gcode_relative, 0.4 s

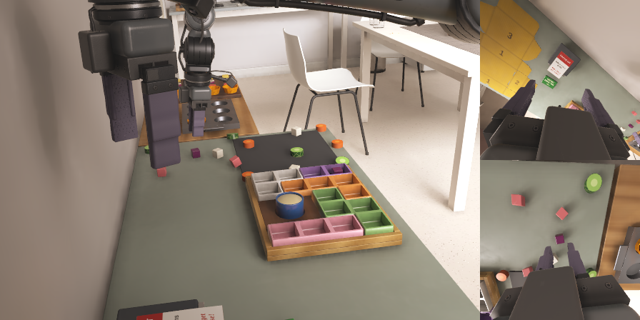R 153 -495 79, 13 -5 -99, -6 -100 4, 31. L 394 186 337, 5 4 -100, 22 -98 -3, 94. Base. Camera 462 658 517, -32 -86 -41, -93 37 -7

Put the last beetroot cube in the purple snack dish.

T1 G91 G1 X2.0 Y-1.6 Z-7.7 A-0.2 B-0.4 C0.1 S30.6
